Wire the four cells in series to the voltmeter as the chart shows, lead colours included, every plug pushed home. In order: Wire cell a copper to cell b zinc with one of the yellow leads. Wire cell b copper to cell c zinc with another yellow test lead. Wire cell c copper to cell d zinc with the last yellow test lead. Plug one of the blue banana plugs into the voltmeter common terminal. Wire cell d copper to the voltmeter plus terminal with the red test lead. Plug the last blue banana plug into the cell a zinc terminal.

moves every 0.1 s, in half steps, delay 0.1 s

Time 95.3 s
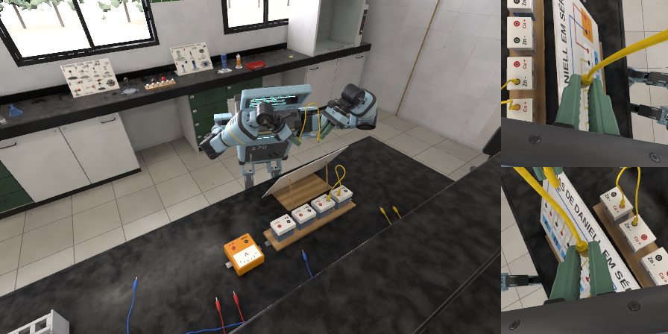C539 R544646476566573514521500402010e450653487 L570647487445582484472500596010e642652536

hold
hold
R500514466512508514500 L493502479496488520500
R505530428523514525500 L489510456494478535500
R511548407523512523500 L493536429494478535500
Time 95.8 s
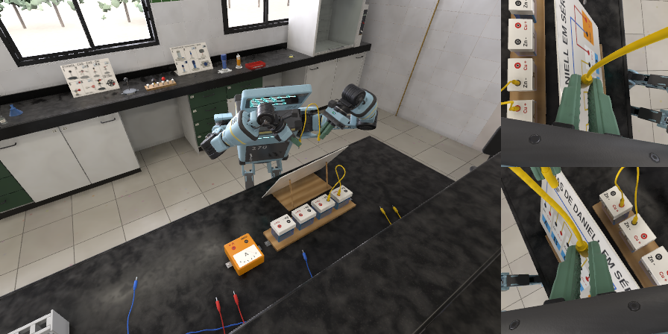C539 R544648471562576517517507402010e456652487 L568647484439576478466499594010e645657538

R510562401514510516500 L495560409495484528500
R506576400507506509500 L497580407496492518500e504550486
R505584408 L503590414e496542481
R508592420494500497500 L509596425498502498500e491538475
R508598433489498491500 L515600431501506492500e485536474
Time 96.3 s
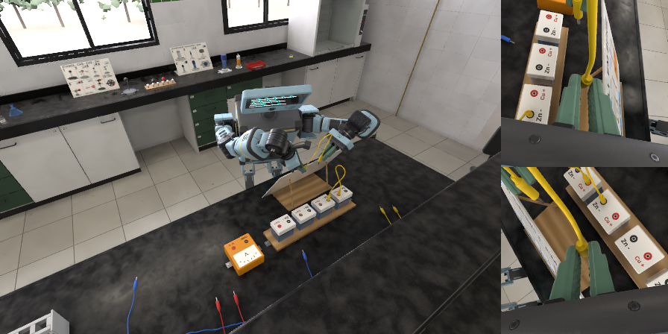C539 R547669444556580521511518402010e473657488 L569669460430565471459496591010e645670533

R507602446486494486500 L516600439502510486500
R505600460482492482500 L519598448502512480500
R505590478482490482500e448574481 L519590460505516474500
R501576490484492484500e447564487 L518578472505518472500
R500546498491496491500 L512546485502512482500
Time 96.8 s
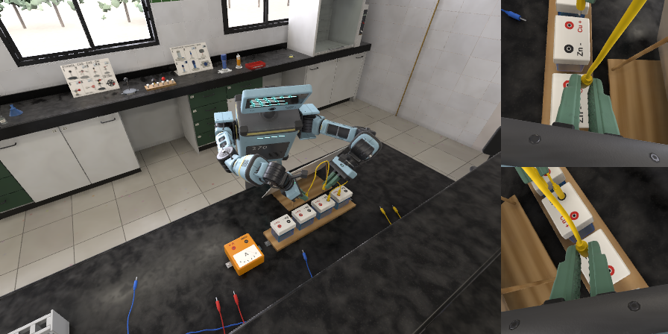C539 R549693436565574515519503402010e463675483 L573692448438576481469499595010e638675524

hold
hold
hold
hold
hold
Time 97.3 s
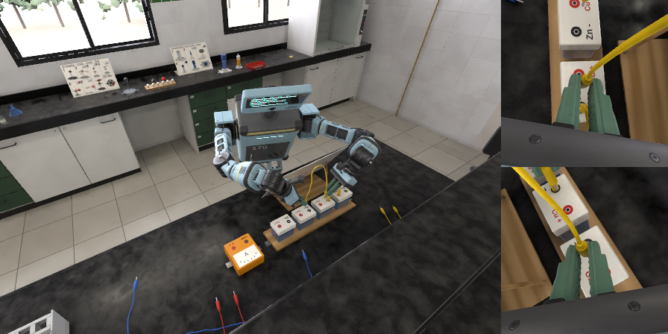C539 R549696436567573514520500402010e462677483 L575696447442579483473500596010e638676524

L500500500
L500500500e502492502
Le505474509
Le505462509
Le503460508
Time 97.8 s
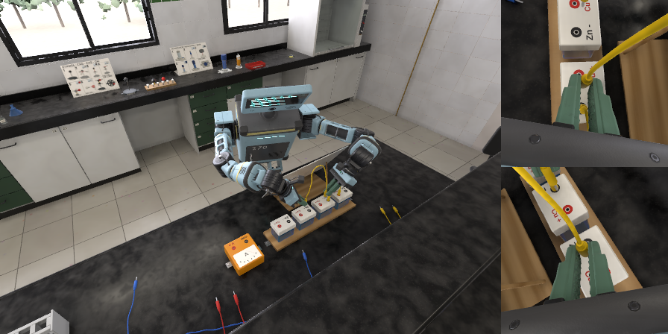C539 R549696435567573514520500402010e462677483 L574696447441579483472500596010e638671525

Re500496500 L500502500e501464508
L498498500e499462508
R500506500 Le497462508
Le495460507
Le493460507
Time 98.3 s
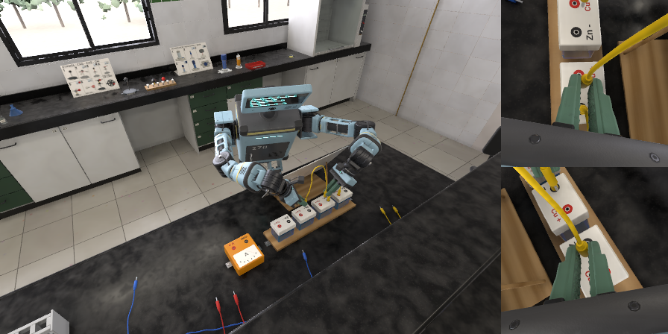C539 R549696435567573514520500402010e462677483 L574696447442579483472500596010e638661527

Le491462505
Le491462507
L498500500e489466505
Le490472503
L500500500
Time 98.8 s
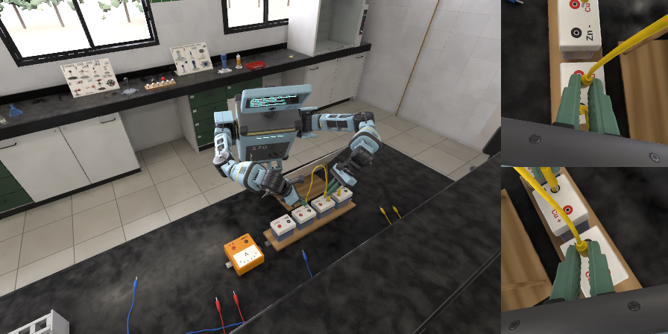C539 R549697436567573514520500402010e462677483 L574696447442579483472500596010e635651528

L502500500
hold
hold
hold
L496502498500508500500
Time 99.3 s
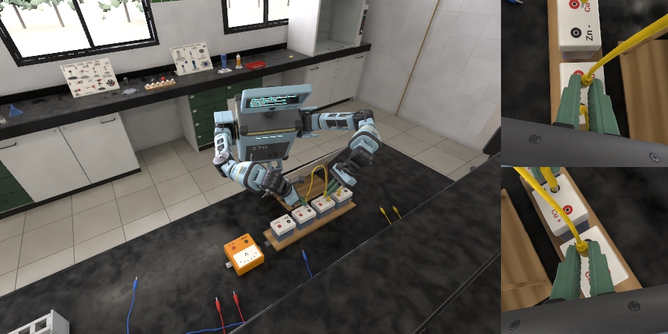C539 R549696436567573514520500402010e462677483 L574696447442579483473500596010e635651529

L492506497500516500500
L491508495502518500500e487522478
L493508495502516500500e489526478
L496506498500510502500e494514487
hold
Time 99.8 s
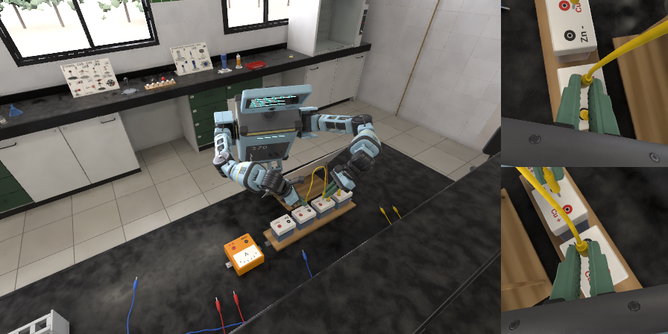C539 R549697435567573514520500402010e462677483 L573698446439579491486500599010e633655524

hold
hold
hold
hold
R514510502 L491510495502500500500
R526520505 L483518490504500500500
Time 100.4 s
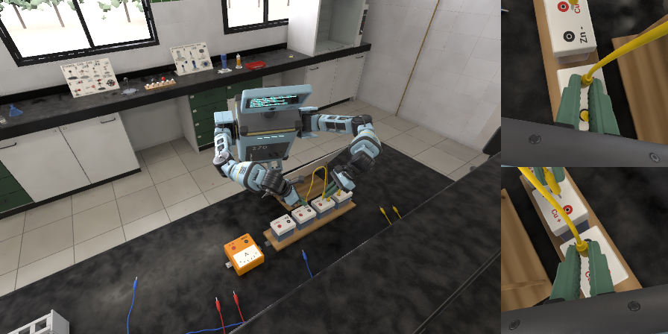C539 R550697436567573514520500402010e463677483 L572698446439579492486499599010e632656523

R532524506 L487522490
R528522503500500498500 L497516496
R518520504 L500510500
R506516501
hold
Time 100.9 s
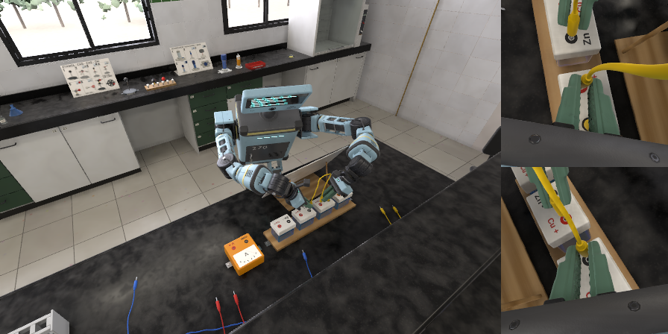C539 R556703437568572514520500402010e466680483 L570702445439579493486498599010e631657521

R500504500
hold
hold
R496502500 L502502500
R494504499 L502506502
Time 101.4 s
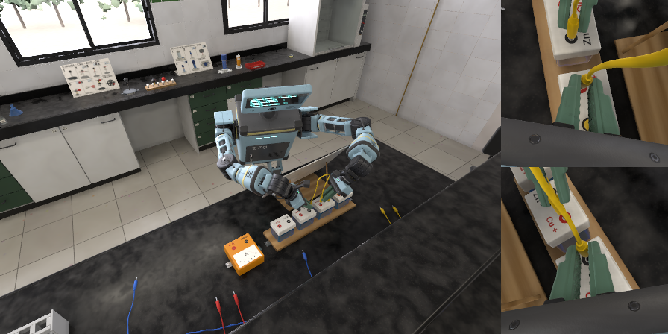C539 R555704437568572514520500402010e466681483 L571702445439579493486498599010e631657521

R498506500 L500508502
R502506500 L498508500
R504508500 L498506498
R506510501 L496508498
R504514500 L498512498
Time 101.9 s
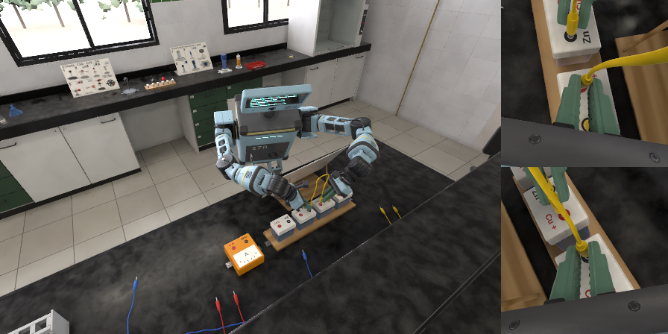C539 R555704437568572514520500402010e466681483 L570703445439579492485498599010e631658521

R504516500 L498516498
R504518500 L500516498
hold
hold
hold
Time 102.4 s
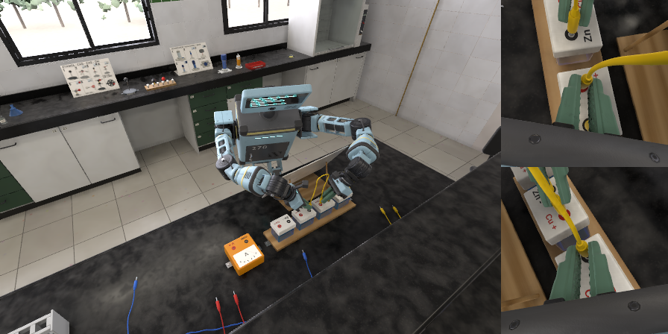C539 R555704437569571514520499402010e465682483 L570704445439579492485499599010e631659521

R502504500
R500492500500500500500
R502486500
R500492502500500500500
R500500502
R500504500
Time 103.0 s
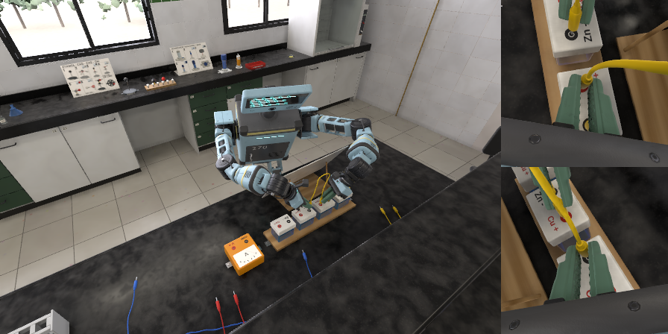C539 R555703437568572514520499402010e465681483 L570704445439579492486498599010e631659521

R500506498
R500508498
R500508500
R500510500
R500512500
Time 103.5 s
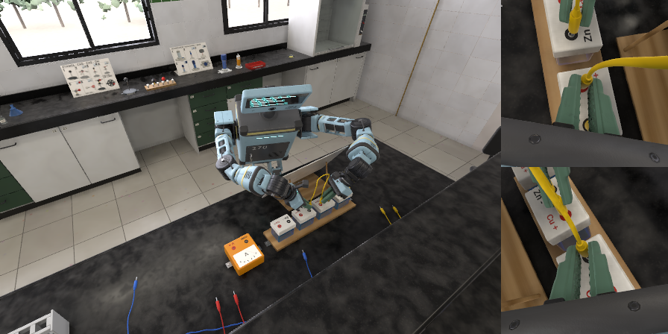C539 R555704437569571514520499402010e464682483 L570704445439579492486498599010e631659521

R500514500
R500516500
hold
hold
R500502500502500502500
R500492500
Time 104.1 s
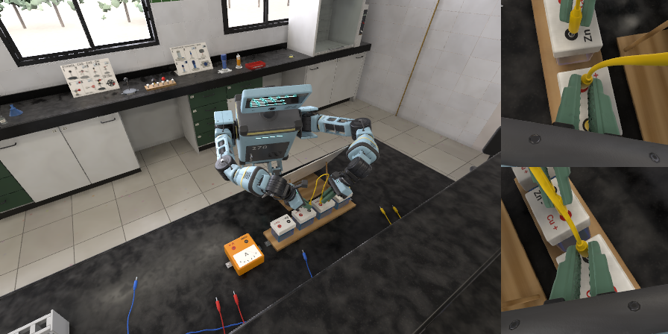C539 R555704437569571514520499402010e464683483 L570704445439579492486498599010e631659521

R496490498500500500500
hold
R496500498
R498504500
R498506500
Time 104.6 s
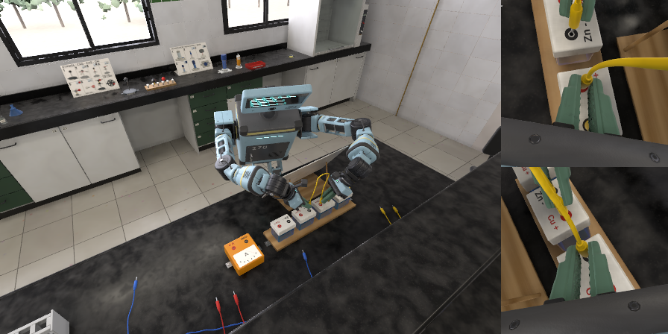C539 R554703437569571514520499402010e464682483 L570704445439579493486498599010e631659521

R500508498
R500510498
R500510498
R500510500
R498512500
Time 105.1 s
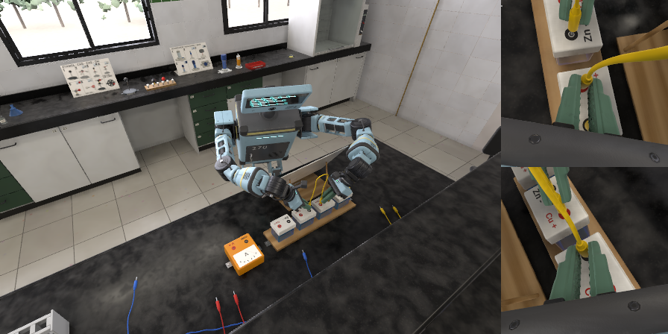C539 R554704437570570513520499402010e463684483 L570704445439579492486498599010e631659521

hold
hold
R500510500499498506500 L502510500499500508500
R502512500499498508500 L502512500498500514500e518536502
R500514500502500496500 L500516500500500498500
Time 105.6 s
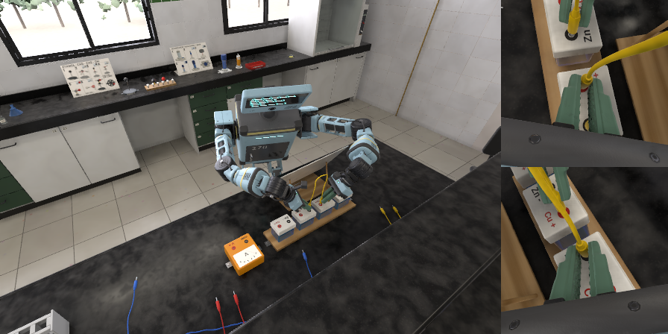C539 R554706437569571513521498402010e464683483 L571705445435575492485498599010e633662522

R498516500504500484500 L494512499504500482500
R500516500502500496500e496508500 L496514500503500494500
R504518500498500516500e516478500 L500516500498502514500
R504522500499500508500 L500520500500500504500
R500522500503498490500 L494522499504500486500
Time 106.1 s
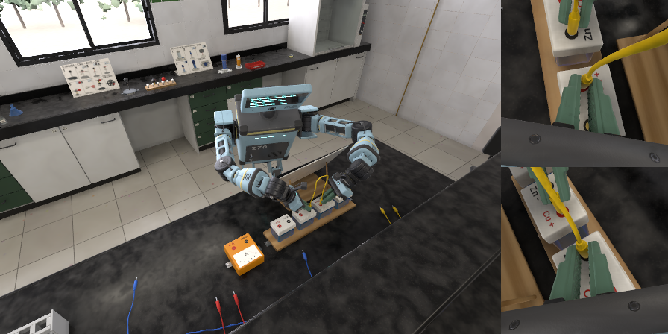C539 R555706437572568513520498402010e463684483 L570706445437577491485499599010e633663522

R500524500503498494500 L494524497503502490500
R502528500501500512500 L498528498501502506500
R504532500 L498530500
R502532500501498504500 L496530500502500496500
hold
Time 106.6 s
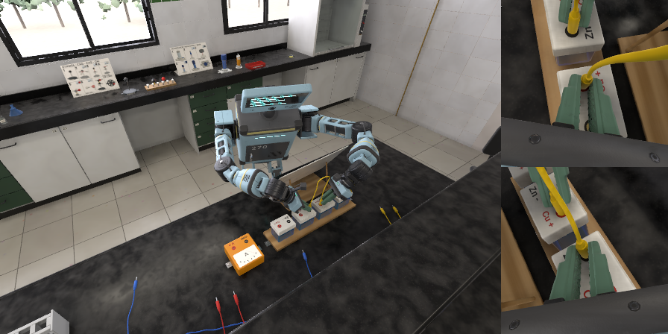C539 R555707437573567513520498402010e462686483 L570707445437577491485499599010e633664521

L496524500
R500518500501500508500 L498516500503500494500
R498504500501500510500 L498506500
R498500500 L500502500503502494500
R498498500 L500498500
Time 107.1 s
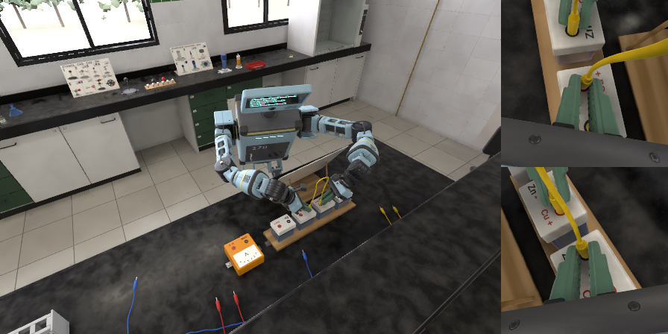C539 R555708437570570514520499402010e463685483 L570707445438578493486498599010e632663521

R496496500
hold
hold
R496496500500500502516 L500498500500500500516
hold
hold
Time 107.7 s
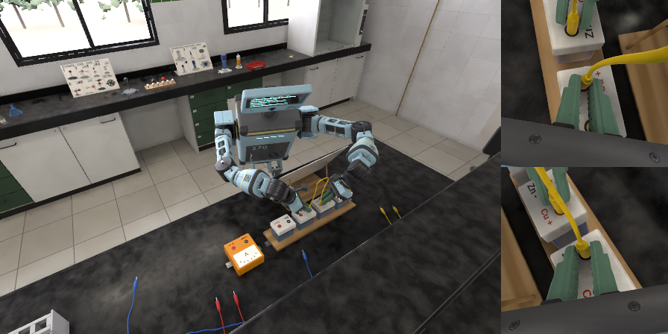C539 R554707437569571514520499402026e464684483 L570707445439579493486498599010e632663521

hold
hold
hold
hold
hold
R486486498 L506494501
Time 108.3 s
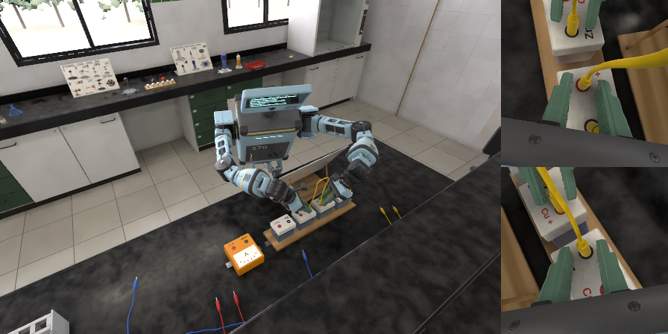C539 R554707437569571514520499402026e464684483 L570706445439579493486498599026e632662521

R459458493 L516482502e503484508
R447444491507500495500 L524470503e506482513
R460452495518500484500 L526464505
R480464498531502476500 L530464504
R492470499538504470500 L532464502
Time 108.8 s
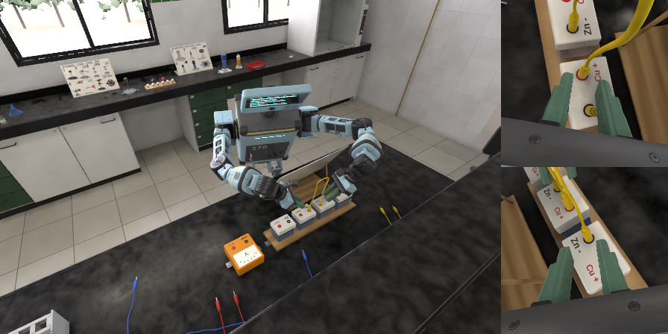C539 R545695435578558523519513403026e458682482 L577698445439579493486498599026e633659523

R496470500542504467500 L532462502
R494466497542502467500 L528462503500498500500
R495462495542502467500 L524462499498494500500
R493456493542504467500 L517462492496486501500e506480515
R489450491542504467500 L512460485494482501500
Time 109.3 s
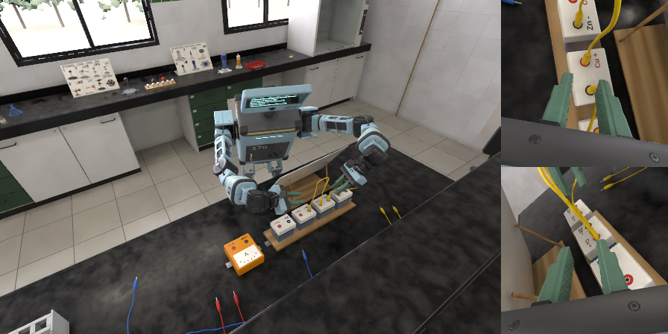C539 R543684434591520536525544413026e462687483 L584687445439578487479500598026e635656526

R481442488542504467500 L508458481494482501500
R475426491542504467500 L507458479496484501500
R465414492540502467500e475514503 L505462478496488501500
R450406500533502474500e462518499 L504462480496490501500
R436402512520502484500 L504462480498492502500
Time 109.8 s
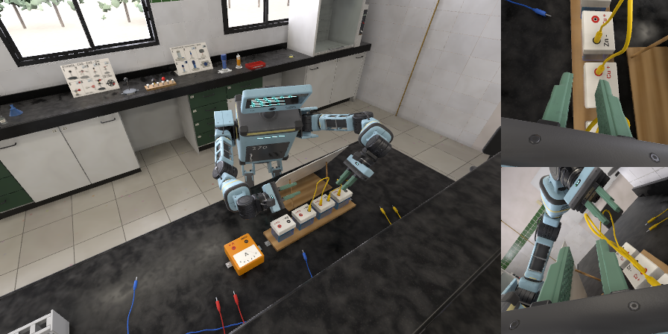C539 R535665432593485535536562430026e458691483 L585677440440577477468504595026e634651527

R428412527500500498500 L504464480498492502500
R426428541480498514500 L505462478498492500500
R436450548467496526500 L507460479498492500500
R446472546460496531500 L509458479498494502500
R457486537458496533500 L511468491
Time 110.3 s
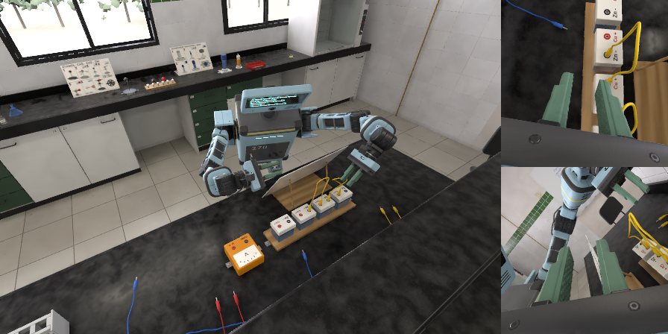C539 R517648442593505537529553420026e441684483 L587667434441576471461505592026e628648523

R466494530458496533500 L515488508502506498500
R473500525458496533500e475446507 L515508522504512499500
R477504519458496533500e477444509 L510524530504516499500
R480504516458496533500e481442510 L508532531504516499500
R482506512458496533500 L505534527506518499500
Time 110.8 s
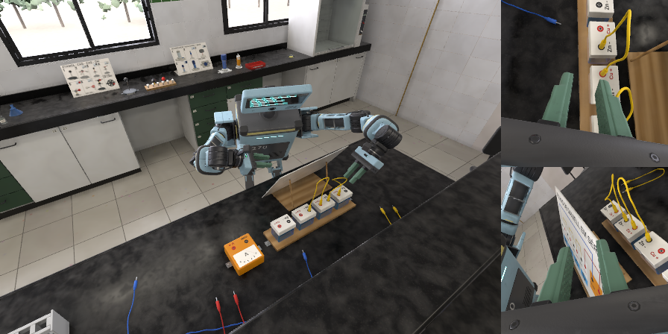C539 R509648448582549528520521404026e434670485 L590670440440577481472502596026e630649524

R485508506458496533500 L503534523506520497500
R488508501458496533500 L502530518506522497500
R492506499467498526500 L501522512506516499500
R496502500 L500512504504508499500
L500502500
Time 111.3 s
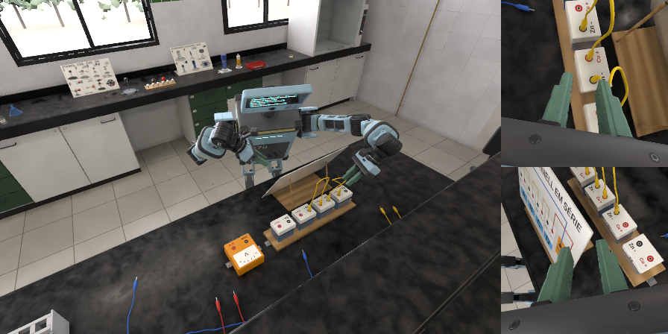C539 R507650449569571514520499402026e433661487 L591675444439579493486498599026e629652522

R498500500500500500500 L500500500500500500500
hold
hold
hold
L520510500509480495508
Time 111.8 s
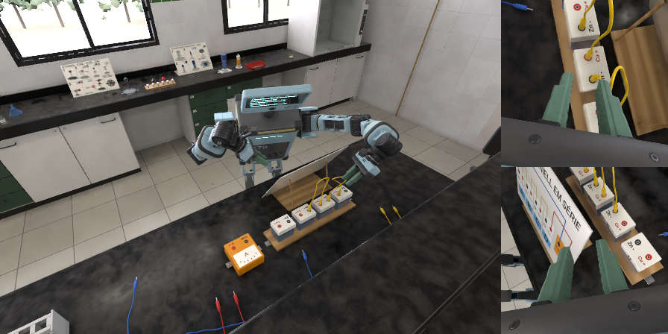C539 R507650449569571514520499402026e433661487 L591676444439579493484497599027e629652522

L544522501518460488500
L569544509520452486500
L583562512520452486500
L593574515520454486500e541512539
L597574518520454486500e536510535
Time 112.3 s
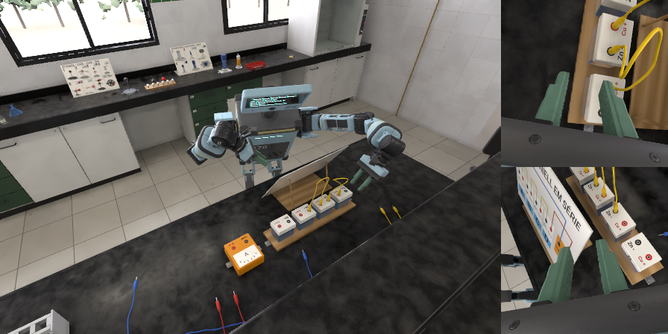C539 R507650449569571514520499402026e433661487 L612691447455588485443485581034e639654531

L596572520520454486500e530510532
L594568522520452486500
L590560523520452484500
L586554525520454484500
L576548523518454484500
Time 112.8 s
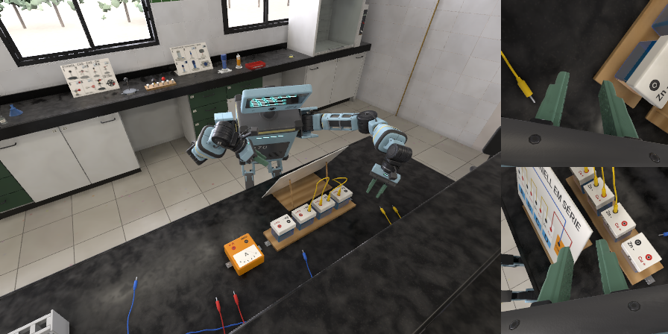C539 R507650449569571514520499402026e433661487 L634706453472595486415483549034e645657538

L568542520518452482500
L558534519519454480500
L548530516519454480500
L537524513519454480500e494510485
L525520509517456480500e492512483
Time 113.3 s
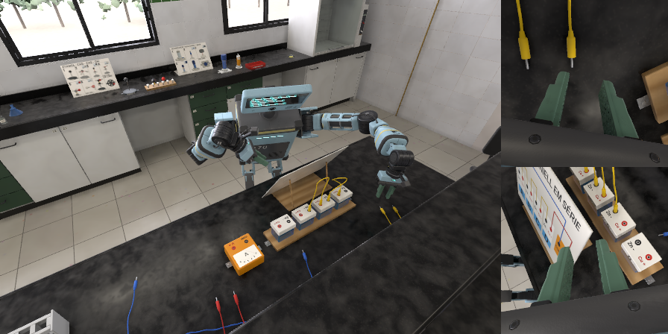C539 R507649449569571514520499402026e433661487 L649715458494600495400494505034e646659537

L511512505510474487500
L504504502505492495500
hold
L500500500500500500500
L500504498
